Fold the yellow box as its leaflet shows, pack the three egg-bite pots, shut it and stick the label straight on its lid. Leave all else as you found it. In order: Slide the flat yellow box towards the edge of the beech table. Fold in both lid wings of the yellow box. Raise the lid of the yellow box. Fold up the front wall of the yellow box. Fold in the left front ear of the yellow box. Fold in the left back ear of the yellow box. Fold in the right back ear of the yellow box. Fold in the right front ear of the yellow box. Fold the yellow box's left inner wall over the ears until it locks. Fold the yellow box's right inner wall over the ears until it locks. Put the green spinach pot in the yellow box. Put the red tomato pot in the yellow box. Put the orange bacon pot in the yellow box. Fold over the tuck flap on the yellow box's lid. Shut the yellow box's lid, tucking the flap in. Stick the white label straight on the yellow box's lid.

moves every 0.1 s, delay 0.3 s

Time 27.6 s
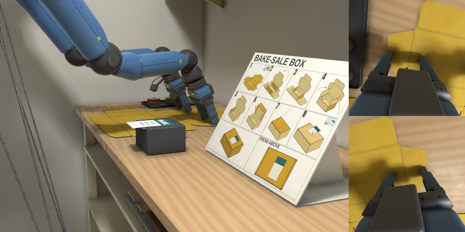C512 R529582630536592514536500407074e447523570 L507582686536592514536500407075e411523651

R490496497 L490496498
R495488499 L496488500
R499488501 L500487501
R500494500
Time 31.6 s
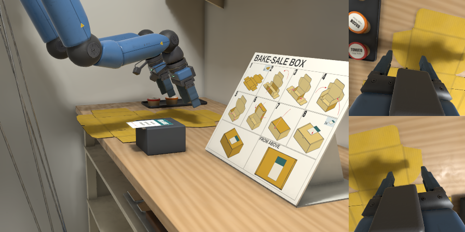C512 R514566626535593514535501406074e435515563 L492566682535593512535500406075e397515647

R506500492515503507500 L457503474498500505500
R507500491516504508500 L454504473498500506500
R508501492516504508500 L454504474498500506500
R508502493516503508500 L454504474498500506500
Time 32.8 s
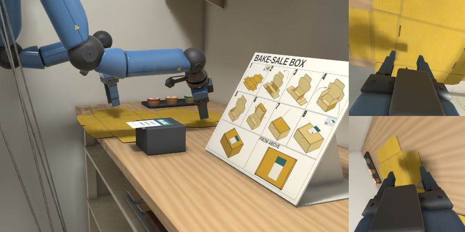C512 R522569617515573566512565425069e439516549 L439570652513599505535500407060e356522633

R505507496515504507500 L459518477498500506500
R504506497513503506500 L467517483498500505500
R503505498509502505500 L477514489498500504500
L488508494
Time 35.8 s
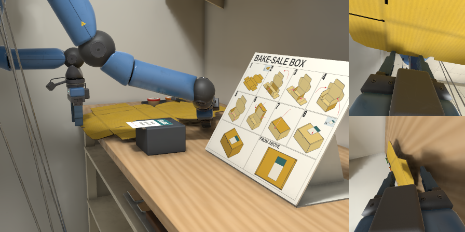C512 R525573616512547587503588452069e447513546 L411585637500600500535500407060e331517633

R496498509
R497496508
R499495505 L500498500
R500495502 L500493500
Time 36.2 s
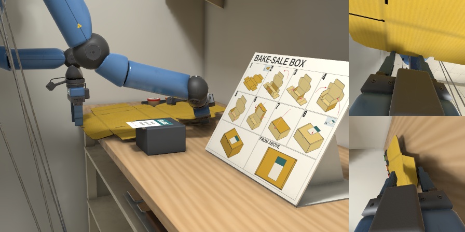C512 R522572621516547587519585451059e443515548 L411585637500600500535500407060e331517633

R500496500 L501490500
L504487501499500499500
L519481505497499496500
R500499500 L534475510494498493500
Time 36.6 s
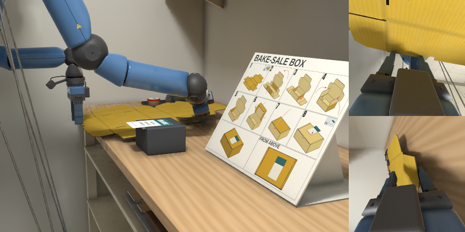C512 R522570623515547587519585450060e442516548 L411583637500600500535500407060e331517633

L542473514493497491500
L544475517493497490500
L542480523493498490500
L539484528492498490500
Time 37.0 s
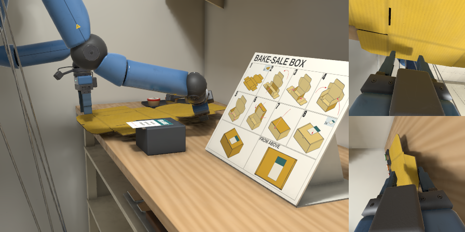C512 R522570623515547587519585451060e441516548 L421574640508600494537491408060e336519631

L538488532492497490500
L537490535493497491500
L536491536493498491500
L536491535493498490500
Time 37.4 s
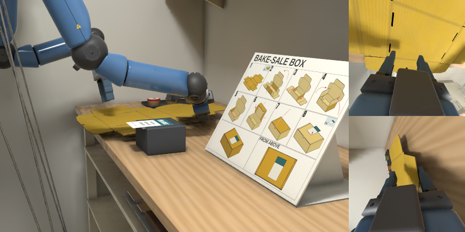C512 R522570623515547587519585451060e442516548 L439565651523596482538475411060e351522630

L536491535493497490500
L536491535493497490500
L536493536493497490500
L537497535493497490500
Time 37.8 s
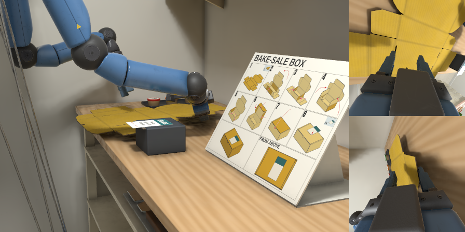C512 R522570623515547587519585451060e441516548 L456561666537589473536459416060e367522637

L537504532493497490500
L538510529493497490500
L538515527493497491500
L536517525493497491500
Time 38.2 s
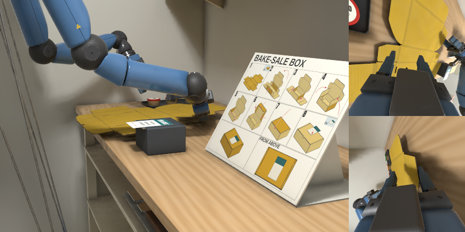C512 R522570623515547587519585451060e441516548 L472560682551579465533445423060e380520649

L528515520494498492500
L520511515496498494500
L510506507
L502502501
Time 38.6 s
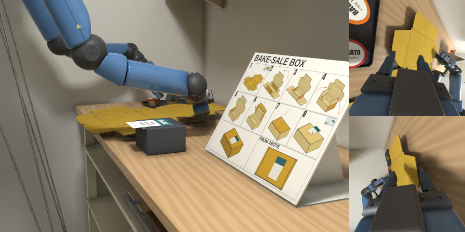C512 R522570623515547587519585451060e441516548 L489566693562566458527432432060e393513663

hold
hold
L500500499
hold
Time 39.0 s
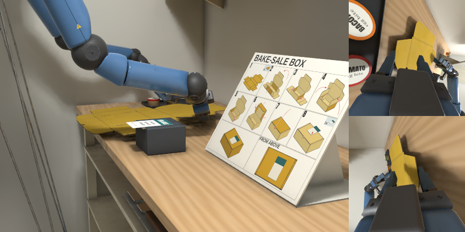C512 R522570623515547587519585451060e441516548 L493568696565563457525429434060e399508669

hold
L500501500
hold
L500499499
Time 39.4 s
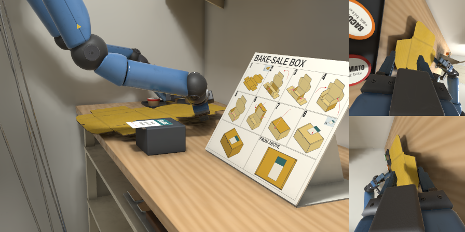C512 R522570623515547587519585451060e442516548 L493568696565563458525429434060e399508668

hold
hold
R500497500 L500505500
R500495500 L500510500
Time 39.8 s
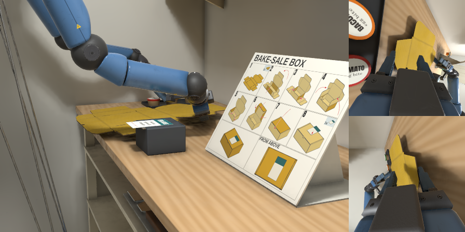C512 R522570623515547587519585451060e442516548 L493568696565563458525429434060e399508668

R499493500 L500513499500499500500
R499491500 L501514498500499500497
R500492500 L503509493
R500496500499500499490 L505503488500500500495
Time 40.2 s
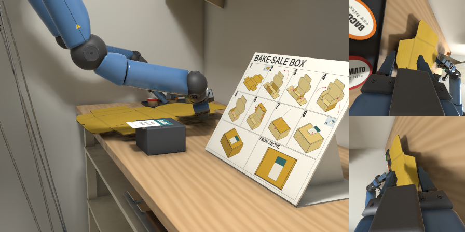C512 R522569623515547587519585451060e441516548 L493571696565563458525429434060e400507669

R500506500494500497500 L505501487
R499515500489499495480 L503500491
R499518500487499495500 L500500498500500500485
R499518500487499495468 L498501503500500500473
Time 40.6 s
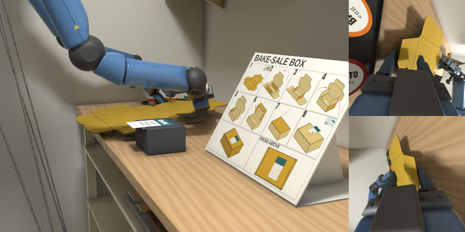C512 R522567623516549586520584449060e440516548 L494575692565563458526429434055e401507668

R500513500492499497500 L498502503
R499509501498500499484 L499504500499500500486
R500507498 L500505501
R500506498 L500505501
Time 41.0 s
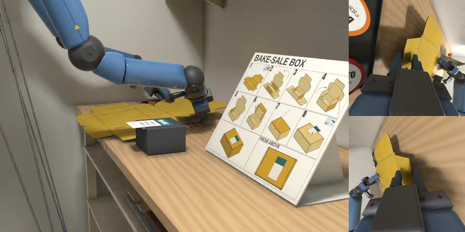C512 R522574622519562576526571435028e439516549 L494575692565563458526430434029e400508667

R501503498500500500497
R500500499499500500500 L499501501501500500500
R499501499493500498500 L499502501507500503500
R499503500488500495500 L499503500512500505500
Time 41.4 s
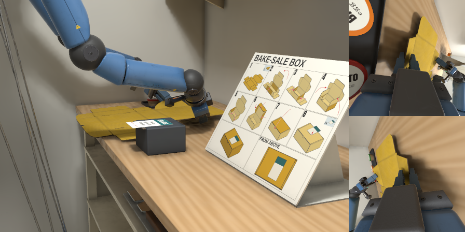C512 R522577622519563576526571435016e440516549 L494577692565563458526429435017e402506669

R499502501486500494492 L500501498514500506500
R499500502485500494497 L501500497515500506500
R499500501485499494504 L502499498514500506500
R499502501490499496500 L501499498508500504500
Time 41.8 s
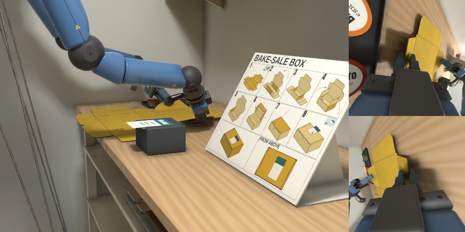C512 R522578622522570568529562427013e439516550 L494578692562570465529438427017e400509666

L501500499503500501500
hold
hold
hold
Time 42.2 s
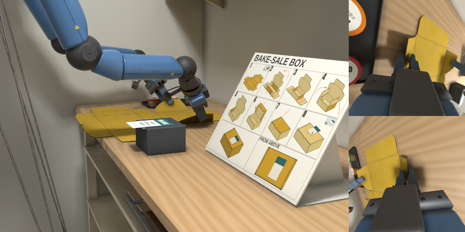C512 R522577623527579556532547418016e437516552 L494578691558579477532453418016e398512660

R497497504495501498505 L501497500505501502505
R495495509491502496509 L503494500510501504510
R494491514489501495500 L505491494512501505500
R493488517489500496506 L506489487511501504510
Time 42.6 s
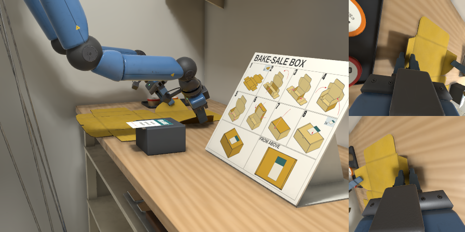C512 R522578623527579554533546417022e437517553 L495578691557579478532454417016e398512659

R492487520493500497500 L508489481507500503500
R490489524497500499503 L510491476503500501504
R489495527500499500500 L511496472499501500500
R488502529501498501500 L511502470498502500500
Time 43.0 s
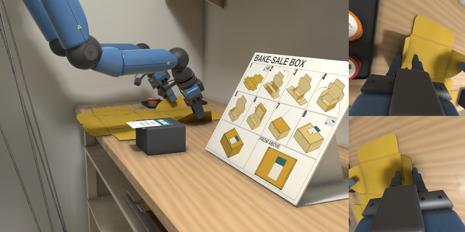C512 R519574629533585541534530411032e436516557 L497574688552585491533470410032e397513655

R487514529497494500500 L511510471502506502500
R489518527492490499500 L509517474507510505500
R492520517492493499500 L506519483507507504500
R497516507496498499500 L503516493504501502500
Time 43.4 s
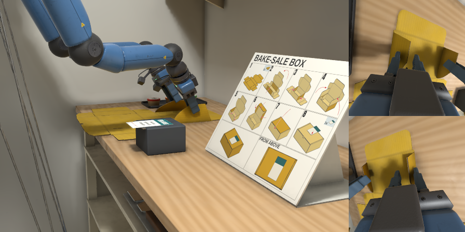C512 R515573640533586540536528411036e437514562 L501573677551586491532472409037e398514651

R500503498498500500500 L500502501
R502489493 L497492506
R506482486499501500500 L495484514501499501500
R508481481499501499513 L493482519503499502496
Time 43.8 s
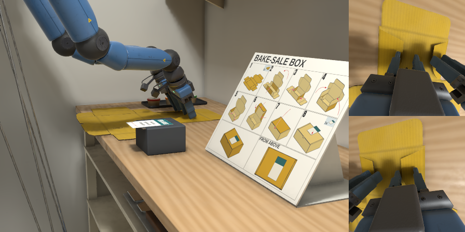C512 R512580646532588534543519412035e440510570 L503579671546589495526482405036e402513648

R506485482502499501500 L492490522506497504500
R502490486505497504530 L492499524509495506494
R500493489508496507500 L493504520509495507500
R499494491510496508532 L496504514508496506470
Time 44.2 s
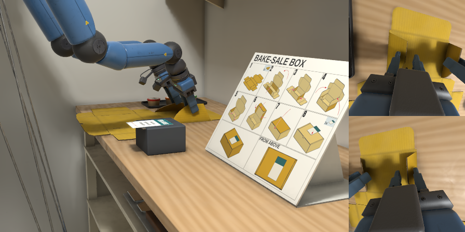C512 R515572639531589534543519412035e438513565 L500573679543590501529487405032e401513649

R496495492511497508500 L498503507
R494495493513499508510 L499501501501499501500
R492496492514500509500 L499501499
R491497492515501510507
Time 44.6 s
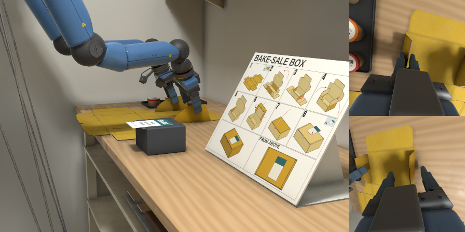C512 R514569635519585548545536418075e438515559 L499574685536592513535500406007e403512650

R491497492515501510500
R492497492515501510504 L500500500
R493497493515501510500 L499495499501500497500
R494499495515500509500 L498488499503500494500
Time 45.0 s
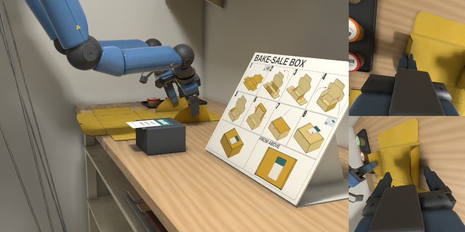C512 R511568632510576564538557427089e437516554 L498574685535593513535500406006e403512650

R495500497515498508500 L497480498504500491500
R496502498515497508500 L496476498504500489500
R498503498516497508500 L496480499504500490500
R498504498515497508500 L498486499503500492500
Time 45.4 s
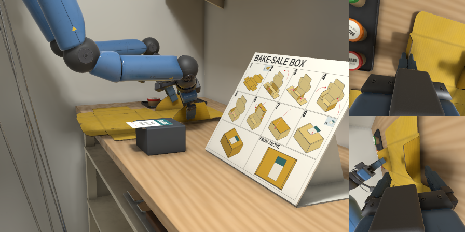C512 R508567629500560580529576442093e436518550 L498571685541590516535500406006e400514648

R499503498512498507500 L500493500
R500503499509499505500
R500501499505499502500
hold
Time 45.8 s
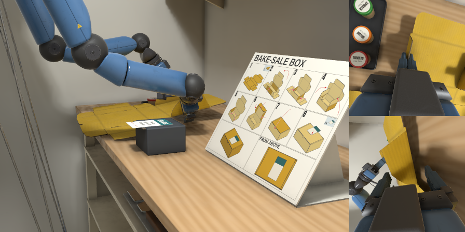C512 R507568628491540591521590463093e442515549 L496563684552583519535500406006e391517645

R499500500
hold
hold
hold
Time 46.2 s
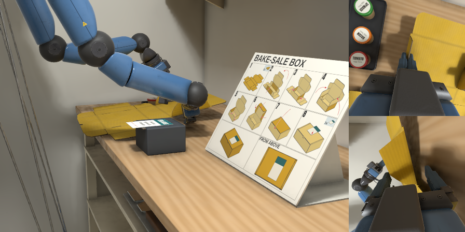C512 R507569628489533594519593469093e446514550 L497563684552583519535500406006e391518645

hold
hold
hold
R497499505500501500500
R495499510
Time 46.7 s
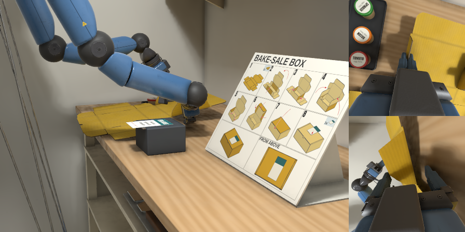C512 R507569628489533594519593469093e446514550 L497563684552583519535500406006e391518645

R492500515500502500500
R491500518500503500500
R491499516500503500500
R494498511 L500500500
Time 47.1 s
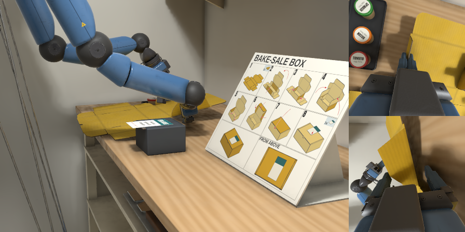C512 R505569631490534594518593469093e445514550 L497563684552583520535500406006e391518645

R494496505501499496500 L503504502500503502500
R494494500501497493500 L505508504499505504534
R496496498501497495500 L504506503
L501502501499501501500
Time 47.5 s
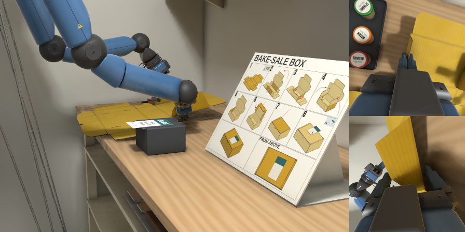C512 R502568637493533594520593468093e440516551 L497564685551584519533500406006e392517646

L500500500
hold
hold
hold
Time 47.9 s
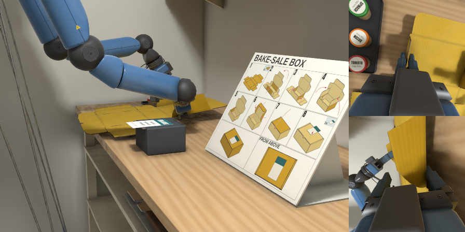C512 R501567637492533594525592470093e439516551 L498566685550585516531500405018e394516647

hold
hold
hold
L499496500
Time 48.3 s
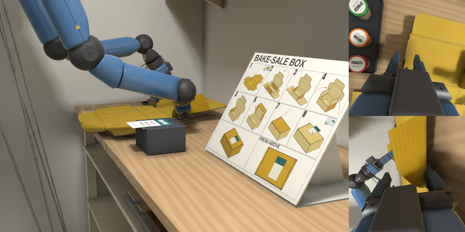C512 R501567637492533594524592470093e439516551 L498566685550585516531500405040e394516647

L498480499
L494467497500500500540
L481480486501500499540
L468502475501500497540
L462513470502500496540
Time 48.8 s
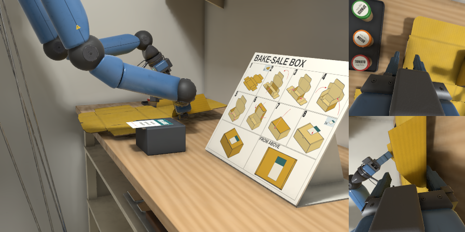C512 R501567637492533594524592470093e439516551 L498560685550585516531500405040e394516647

R499499500 L461514469502500495536
L461514469501500495500
L462514470501500496500
L463513470501500496500
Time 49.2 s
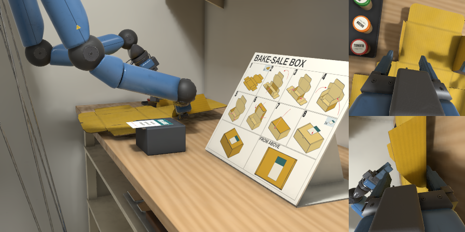C512 R501567637492533594524592470093e439516551 L484560675554583518531501405079e380521640

L462513470501500496500
L462514470502500496500
L462514470502501496500
L462513470501501496500
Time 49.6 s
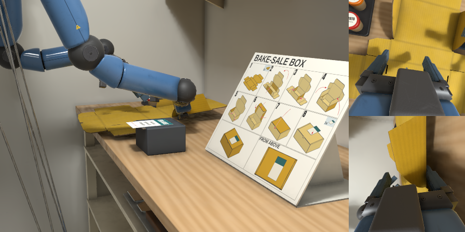C512 R501567637492533594524592470093e439516551 L467566662559578519531500405094e357522633

L462513470501500495500
L462514470501500495500
R500499500500500499500 L465514472501500496500
R497496499501498496500 L478514482
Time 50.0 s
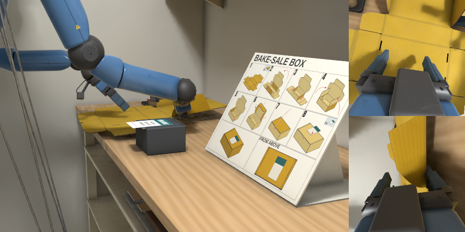C512 R501567637492533594525592470093e439516551 L450572649564574521531500405094e336518633

R493493498501496492500 L493514494
R490491496502494488500 L500514500
R487489495503493485500 L501512500
R485489494504492484500 L500509500
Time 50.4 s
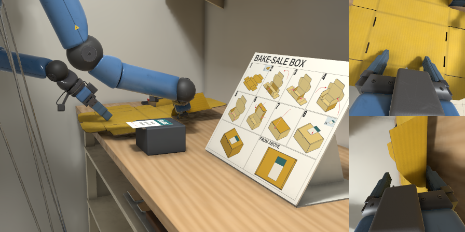C512 R500566637491533594529591471093e438517551 L437578639567571522531500405094e324513644

R484490495504492484500
R485491495503492484500
R484493495503491484500
R484494494503491484500
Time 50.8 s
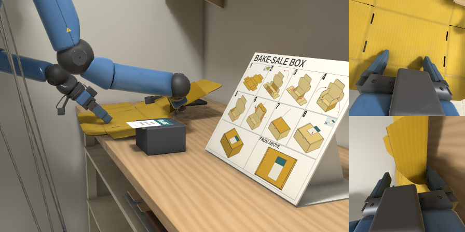C512 R494561635489531594552583479094e432519548 L438580639568570522531500405093e324513644

R483494493503491484500
R482496493503491484500
R483497493503491485500
R483499492504491485500
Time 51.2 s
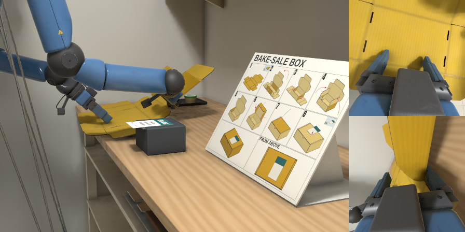C512 R487558632485531594573567490094e426520545 L438580639569569522531500405093e324513644

R483500492504491484500
R484501492502491484500
R484501493501491484500
R484502493501491484500
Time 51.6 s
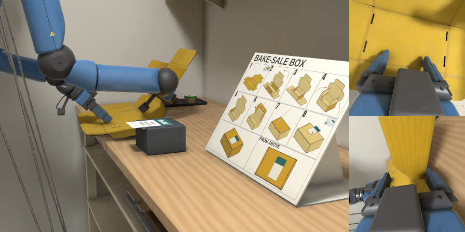C512 R480557628480531593588547503094e421522542 L438580639568569522531500405093e324513644

R485503492501490484500
R485505492500490484500
R486505492500490485500
R486506492500490485500
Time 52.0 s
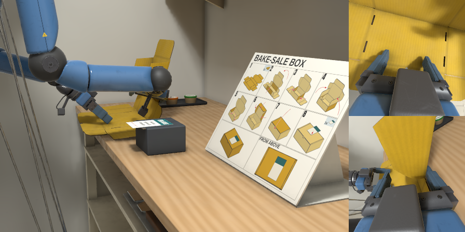C512 R473558625476535591596524516094e416522540 L438580639568570522531500405093e324513644

R488507493499491484500
R488507493498491484500
R490507493496492484500
R492507493496492484500
